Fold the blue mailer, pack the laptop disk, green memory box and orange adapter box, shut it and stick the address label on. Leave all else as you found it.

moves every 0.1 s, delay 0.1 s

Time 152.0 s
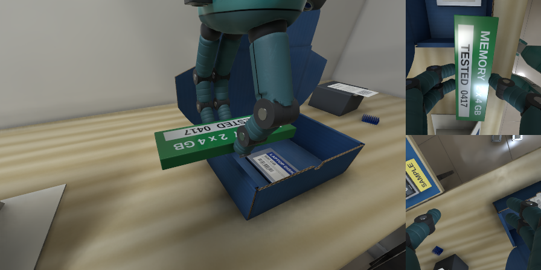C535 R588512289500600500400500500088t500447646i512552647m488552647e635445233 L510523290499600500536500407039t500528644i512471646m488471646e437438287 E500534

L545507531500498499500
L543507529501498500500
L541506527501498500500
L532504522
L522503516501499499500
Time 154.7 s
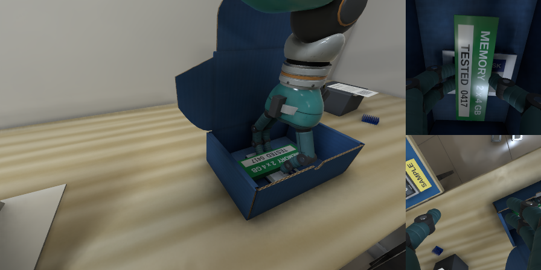C535 R588512289500600500400500500088t500447646i512552647m488552647e635445233 L536555312500600500541500409039t500528644i512471646m488471646e471469286 E500534

hold
L500500500
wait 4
Lt500467486i500529490
hold
hold
Lt500476492i500521494m500521494
Lt500493498i500506499m500506499
Lt500501500i500499500m500499500
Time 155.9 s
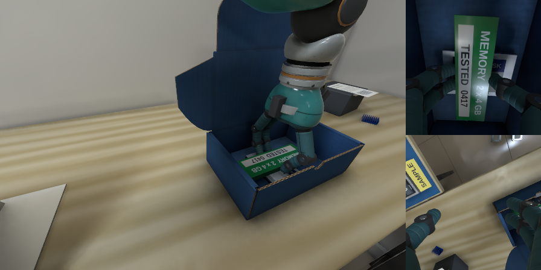C535 R588512289500600500400500500088t500447646i512552647m488552647e635445233 L536555311500600500541500409040t500528645i512471646m488471646e471469286 E500534

Lt500502500i500498500m500498500
Lt500502500i500497500m500497500
Lt500503500i500496500m500496500
Lt500510500i500490500m500490500
Li500489500m500489500
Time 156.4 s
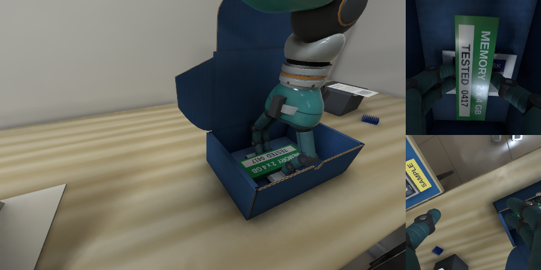C535 R588512289500600500400500500088t500447646i512552647m488552647e635445233 L536555311500600500541500409047t500532645i512468646m488468646e471469286 E500534

Lt500506500i500490500m500489500
Li500493500
hold
Li500501500m500501500
Li500504500m500504500
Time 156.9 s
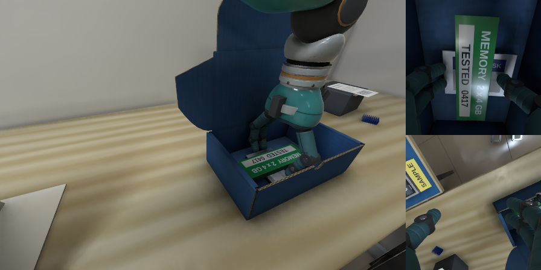C535 R588512289500600500400500500088t500447646i512552647m488552647e635445233 L536555311500600500541500409067t500540645i512456646m488456646e471469286 E500534

hold
L500497500i500503500m500503500
L500488500
L500477500
L500466500
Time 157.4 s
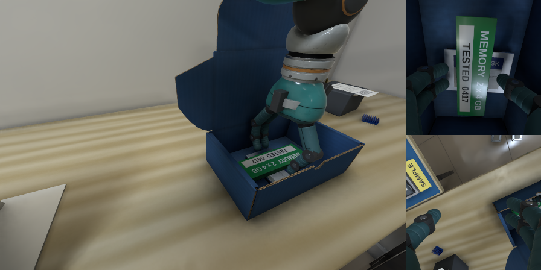C535 R588512289500600500400500500088t500447646i512552647m488552647e635445233 L536549311500600500541500409063t500540645i512460646m488460646e470466287 E500534

L500461499
L499463498
L498468496e494477500
L493466491e489473501
L486463486e480471502
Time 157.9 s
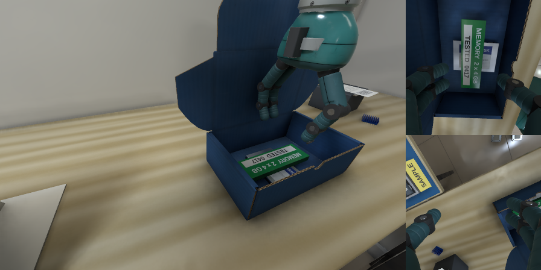C535 R588512289500600500400500500088t500447646i512552647m488552647e635445233 L534529309500600501541500409063t500540645i512460646m488460646e465452287 E500534

L473473481e467474504
L461484477e458478504
L454492476e453482502
L453497477499499500500e454486499
L453500477
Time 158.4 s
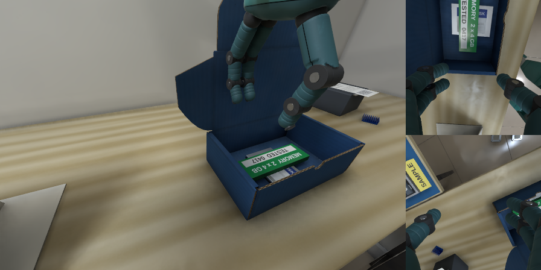C535 R588512289500600500400500500088t500447646i512552647m488552647e635445233 L514520297501600501541500409063t500540645i512460646m488460646e443440288 E500534

L452500477
L452499480499499501500
L451499485
L451500495e454495486
L451501507e456497484
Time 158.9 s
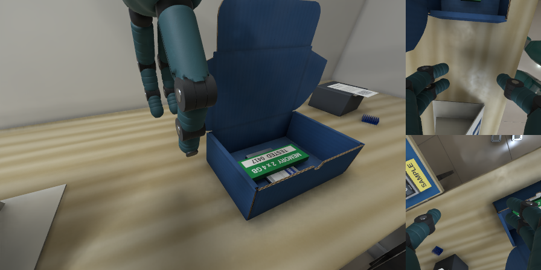C535 R588512289500600500400500500088t500447646i512552647m488552647e635445233 L490520288500600500542500409063t500540645i512460646m488460646e422437285 E500534

L456501521500499500500
L461501531
L463501537500499501500
L464502537
L462502533500499500500
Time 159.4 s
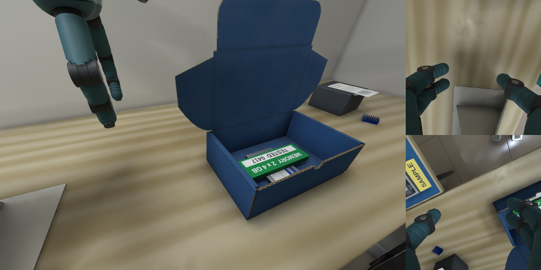C535 R588512289500600500400500500088t500447646i512552647m488552647e635445233 L467520302500600500544500410063t500540645i512460646m488460646e401438276 E500534

L457502528e479504486
L453503522e478502484
L452503515501499500500e477503482
L450505508e475504479
L449503502500499501500
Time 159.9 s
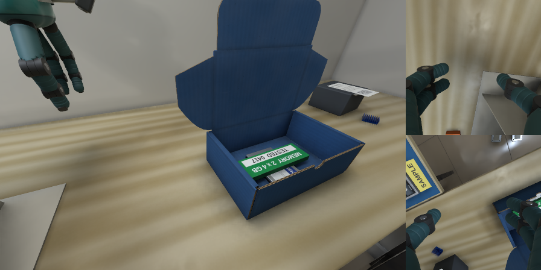C535 R588512289500600500400500500088t500447646i512552647m488552647e635445233 L442522314501600500545500411063t500540645i512460646m488460646e389441268 E500534

L449504496500499501500
L450504494
L450504492500499500500
L450505491
L449506489
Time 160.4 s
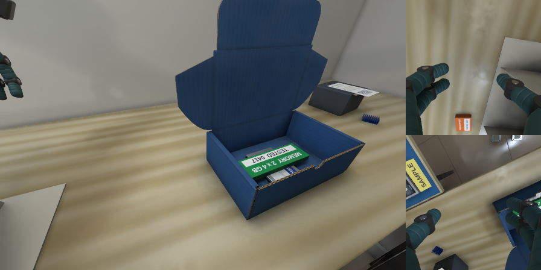C535 R588512289500600500400500500088t500447646i512552647m488552647e635445233 L410524311500600500547500412063t500540645i512460646m488460646e373443250 E500534

L451506487e485499470
L452507485500499500500e488498472
L452508484
L452510481500499501500
L452510480
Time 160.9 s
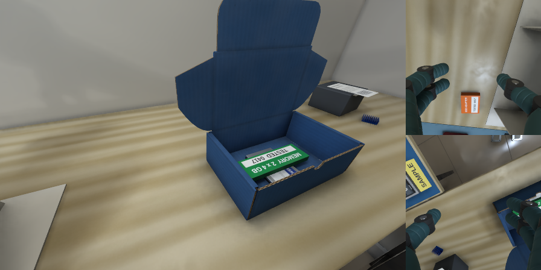C535 R588512289500600500400500500088t500447646i512552647m488552647e635445233 L386529303500600500548499412063t500540645i512460646m488460646e368444237 E500534

L454510478
L455510477500499500500
L457510477
L461510479
L469508483
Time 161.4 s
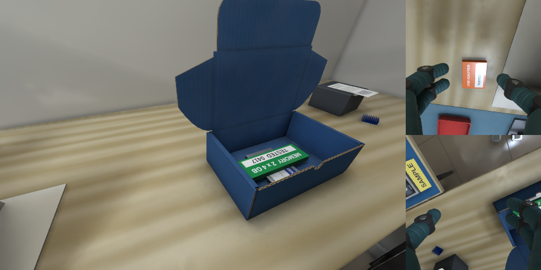C535 R588512289500600500400500500088t500447646i512552647m488552647e635445233 L361534290500600500549500413063t500540645i512460646m488460646e364445223 E500534

L479505489
L489502495
hold
hold
L501502500500499500500t500501500i500499500
L501508500t500508500i500493500m500493500
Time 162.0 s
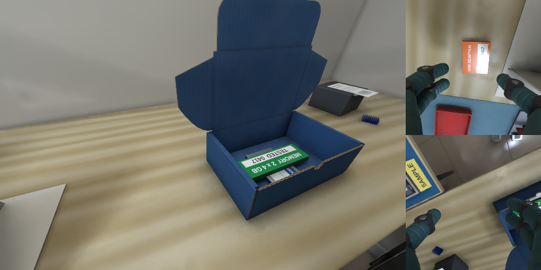C535 R588512289500600500400500500088t500447646i512552647m488552647e635445233 L353536286500600500549500413063t500540645i512460646m488460646e363445220 E500534

L502517499499499500500
L502525498498499499500
L502529498498499499500
L501529499
L500526500499500500500
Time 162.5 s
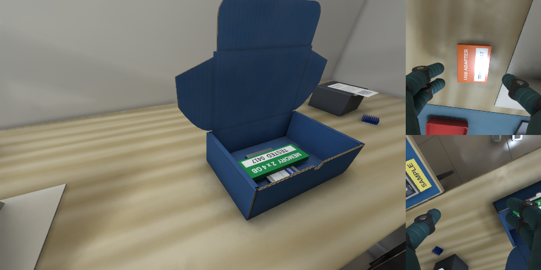C535 R588512289500600500400500500088t500447646i512552647m488552647e635445233 L354546285501600497550497414077t500548645i512454646m488453646e363447225 E500534

L500519500e501504512
L500513500
L500509500
L500508499
L500504500
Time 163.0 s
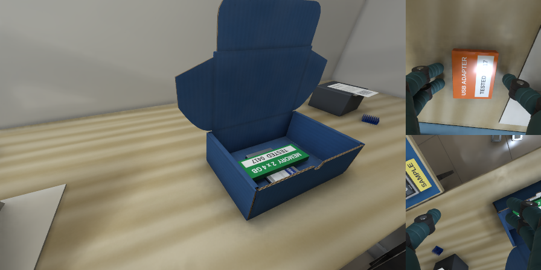C535 R588512289500600500400500500088t500447646i512552647m488552647e635445233 L354556285501600496550496414078t500548645i512453646m488453646e364451230 E500534

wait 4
Li500499500
Lt500501501
Li500499501
hold
L500501500
Lt500496500i500504500m500505500
Lt500488500i500511500m500513501
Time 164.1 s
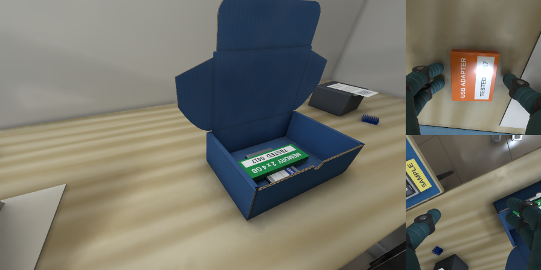C535 R588512289500600500400500500088t500447646i512552647m488552647e635445233 L354557285501600497550497414078t500548646i512453647m488454646e364451231 E500534

Li500511500
Lt500490500i500512500m500512500
Lt500490500i500511500m500505500
Lt500499500i500505500m500501500
Lt500494499i500505499m500506499
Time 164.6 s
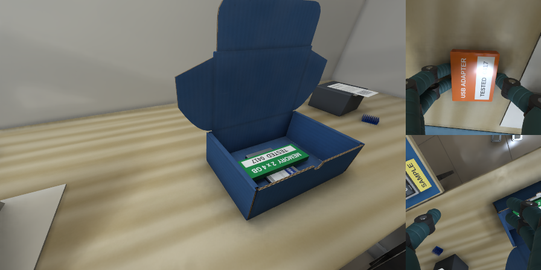C535 R588512289500600500400500500088t500447646i512552647m488552647e635445233 L354557285501600497550497414055t500537646i512465647m488464647e364451231 E500534

L500501499t500479494i500516496m500517496
Lt500466488i500526493m500527493
Lt500463485i500529491m500529491
Lt500463485i500530491m500531491
Lt500464486
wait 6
L500491500
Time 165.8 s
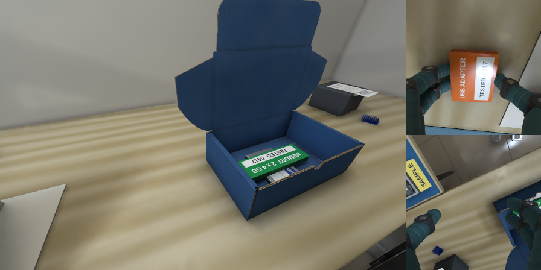C535 R588512289500600500400500500088t500447646i512552647m488552647e635445233 L354557285501600497550497414051t500534645i512466646m488466646e364451231 E500534

L500481500
L500469501
L501460501
L504453503
L510452505500500500500
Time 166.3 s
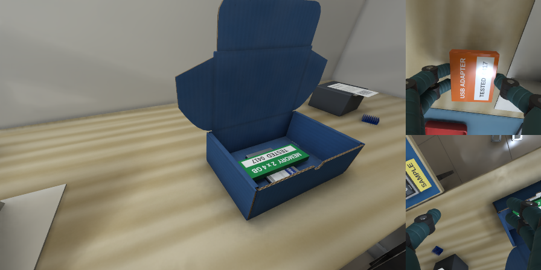C535 R588512289500600500400500500088t500447646i512552647m488552647e635445233 L354542285501600497550497414051t500534645i512466646m488466646e364446222 E500534

L523460512
L535472520500501500500
L542485525501501500500
L545494526
L547498525e507499528
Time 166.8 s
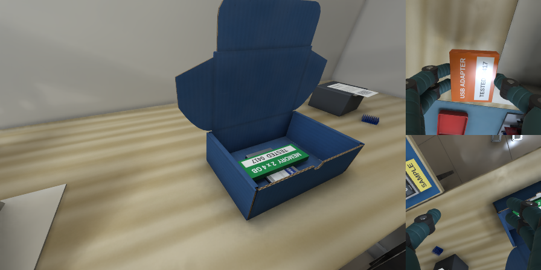C535 R588512289500600500400500500088t500447646i512552647m488552647e635445233 L368526294501600498550498413051t500534645i512466646m488466646e364444224 E500534

L548498523501501500500e508497531
L549499521
L550502518
L551499517501501500500
L551501514
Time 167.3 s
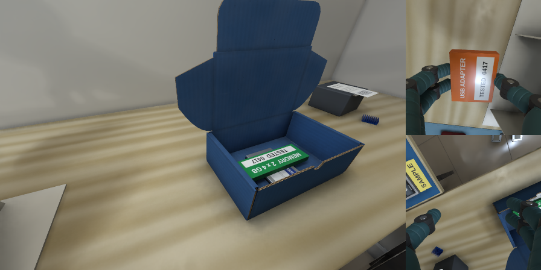C535 R588512289500600500400500500088t500447646i512552647m488552647e635445233 L398525307500600500549500413051t500534645i512466646m488466646e371444244 E500534

L552502512e518500533
L552501511500501500500e521498533
L553502509e523499532
L553501508e524500530
L552502504501501499500e525501529
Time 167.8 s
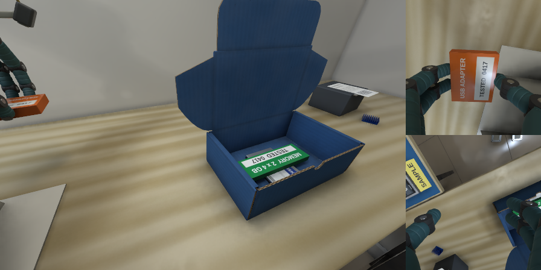C535 R588512289500600500400500500088t500447646i512552647m488552647e635445233 L424526313500600500548500412051t500534645i512466646m488466646e380444258 E500534

L553502499e527501528
L551501492500501500500e526499524
L549499485500501500500e526498520
L547501477e524498517
L544500471500501499500e523495514
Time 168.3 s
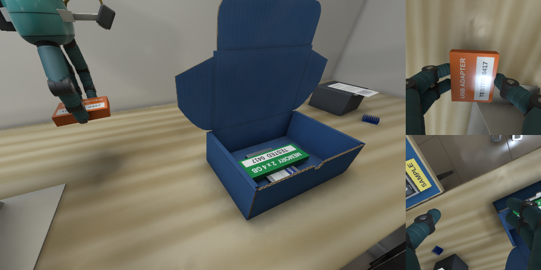C535 R588512289500600500400500500088t500447646i512552647m488552647e635445233 L456527310500600500546500411051t500534645i512466646m488466646e397443274 E500534

L540500465500502500500e522496513
L536498462500502500500e521496511
L535498461e524495511
L536499463
L541500470499501500500
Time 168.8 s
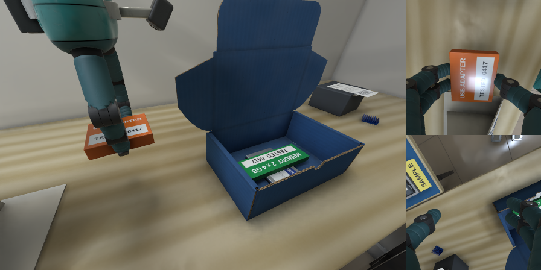C535 R588512289500600500400500500088t500447646i512552647m488552647e635445233 L476527292500600501544501410051t500534645i512466646m488466646e407441280 E500534

L546500481
L550500498500501500500
L550500513e548505511
L548500523500501499500e544507508
L546501528e542510505
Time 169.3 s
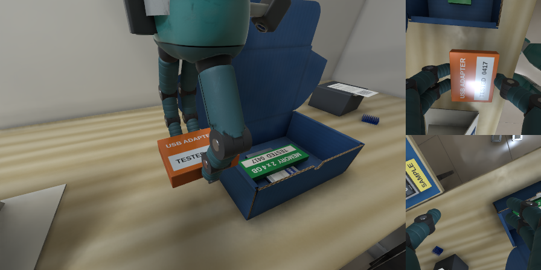C535 R588512289500600500400500500088t500447646i512552647m488552647e635445233 L501527286499600500543501410051t500534645i512466646m488466646e431442288 E500534

L545501530500501499500e542512503
L546500531e543513500
L543502528e543515498
L541501527501501499500
L532501522
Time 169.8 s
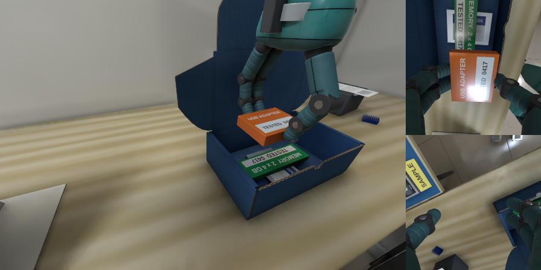C535 R588512289500600500400500500088t500447646i512552647m488552647e635445233 L529527304500600499541500409051t500534645i512466646m488466646e460450288 E500534

L522501515
L511500508
L503500503
hold
hold
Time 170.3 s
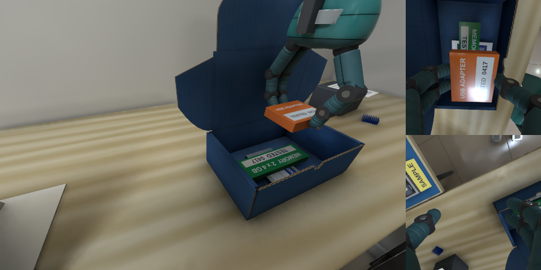C535 R588512289500600500400500500088t500447646i512552647m488552647e635445233 L537527309500600500541500409051t500534645i512466646m488466646e467453287 E500534

hold
L499509502
L498519504
L498527505
L498531504
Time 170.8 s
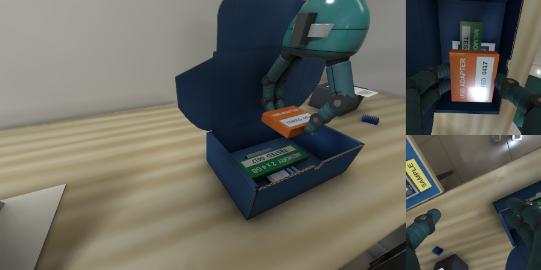C535 R588512289500600500400500500088t500447646i512552647m488552647e635445233 L536532310500600500541500409051t500534645i512466646m488466646e467456287 E500534

L499533502e506518499
L500530501e506515498
L500523499500500500500
L500517499
L500512500
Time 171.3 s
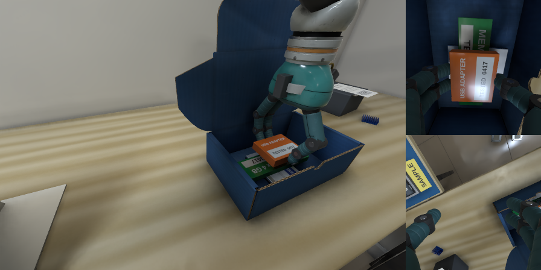C535 R588512289500600500400500500088t500447646i512552647m488552647e635445233 L536548311500600500541500409051t500534645i512466646m488466646e469465287 E500534

L500509500
L500505500
hold
hold
L500500500
hold
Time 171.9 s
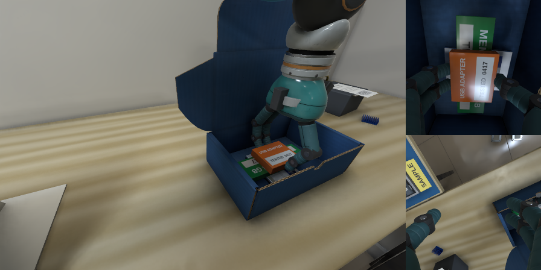C535 R588512289500600500400500500088t500447646i512552647m488552647e635445233 L536551311500600500541500409051t500534645i512466646m488466646e469468287 E500534

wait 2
Lt500469490i500526493m500527493
Lt500487497i500511498m500512498
Lt500501500i500499500m500499500
Lt500502500i500498500m500498500
Lt500502500i500497500m500497500
Lt500503500i500497500m500497500
Lt500507500i500494500m500494500
Li500495500m500495500
hold
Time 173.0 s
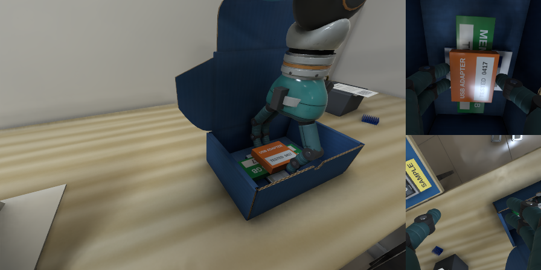C535 R588512289500600500400500500088t500447646i512552647m488552647e635445233 L536551311500600500541500409062t500539645i512461647m488461647e469468287 E500534

hold
hold
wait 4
L500491500
L500480500
L499469500
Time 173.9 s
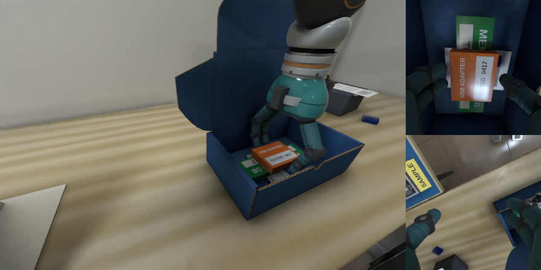C535 R588512289500600500400500500088t500447646i512552647m488552647e635445233 L536549311500600500541500409069t500544645i512458646m488458646e469465287 E500534

L500463499500501500500
L499465498500507501500
L498471495500513501500e495480500
L497476493500516500500e493482501
L496477493500518500500e491485501
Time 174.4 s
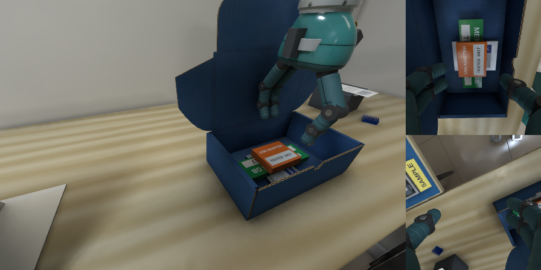C535 R588512289500600500400500500088t500447646i512552647m488552647e635445233 L535531310500600501528501404069t500544645i512458646m488458646e465454288 E500534

L493479491499518500500e489487501
L490482490499518500500
L487486489500518500500
L484489489500517500500
L481490488500518500500
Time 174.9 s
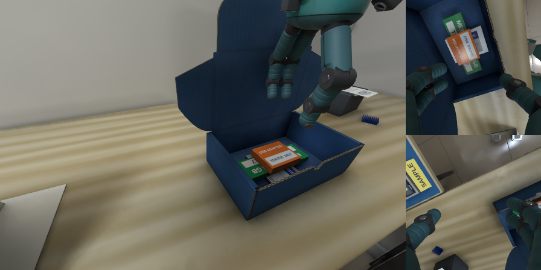C535 R588512289500600500400500500088t500447646i512552647m488552647e635445233 L531522305500600500497500400069t500544645i512458646m488458646e459449288 E500534

L480492488500518500500
L478494487499517500500
L477495486499517501500
L477495487500517501500e477492499
L476495487500518500500
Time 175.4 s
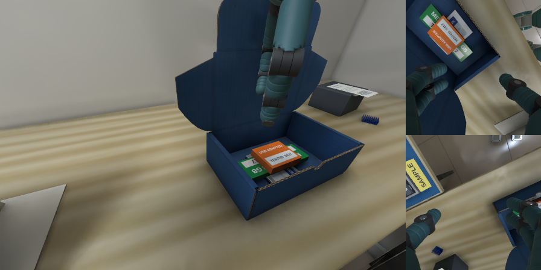C535 R588512289500600500400500500088t500447646i512552647m488552647e635445233 L519517298500600500464500407069t500544645i512458646m488458646e446446289 E500534

L475495487499518500500
L474496487499518500500
L473496489500517500500
L473496491500517501500
L472497494499518501500
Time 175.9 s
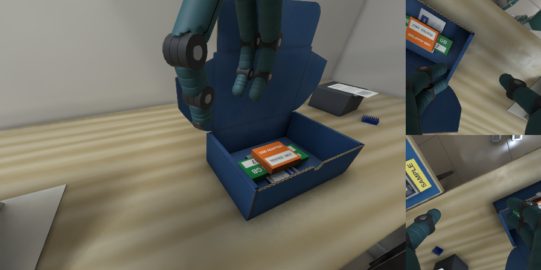C535 R588512289500600500400500500088t500447646i512552647m488552647e635445233 L505515291501600501435501424069t500544645i512458646m488458646e431443288 E500534

L471497496499518500500
L469497498500517500500e470497491
L469497501500517500500e470496490
L467498503500518500500
L466499504500518501500
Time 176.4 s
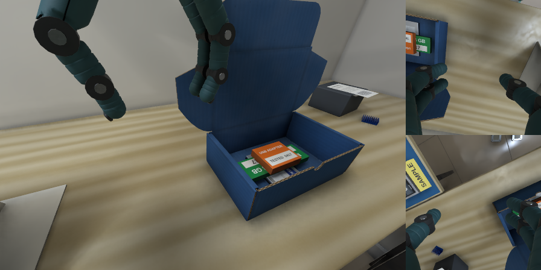C535 R588512289500600500400500500088t500447646i512552647m488552647e635445233 L489513289501600500413501450069t500544645i512458646m488458646e415442284 E500534

L470497504500516501500
L475498503500513500500
L485499502500508500500
hold
hold
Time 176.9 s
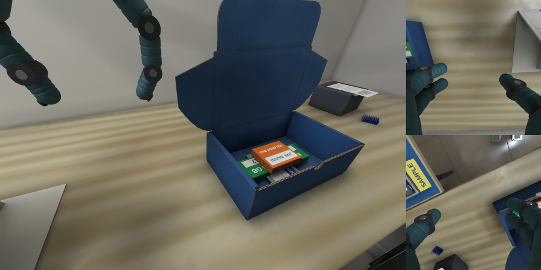C535 R588512289500600500400500500088t500447646i512552647m488552647e635445233 L474512291500600500403501476069t500544645i512458646m488458646e401443278 E500534

hold
L500500500
B500499501
B499495504
B497491507
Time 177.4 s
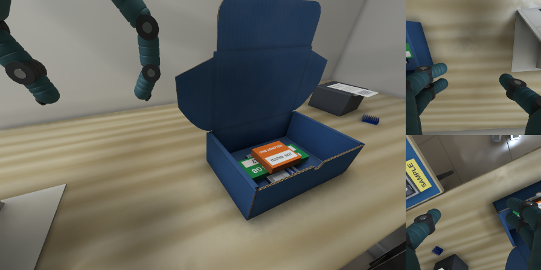C535 R588512289500600500400500500088t500447646i512552647m488552647e636445233 L474512291500600500403500475069t500544645i512458646m488458646e401443277 E500534

B496487510
B496483512
B495480515
B494477518
B493473520
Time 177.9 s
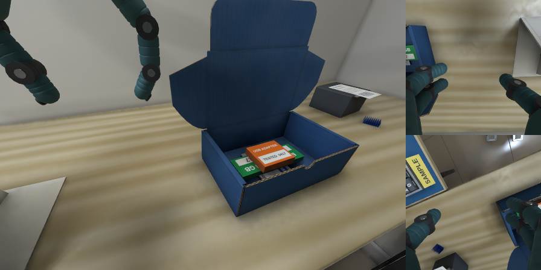C535 R588512289500600500400500500088t500447646i512552647m488552647e635445233 L474512291500600500403500475069t500544645i512458646m488458646e401443278 E500534

B492470522
B492469524
B492467526
B491465527
B491463528
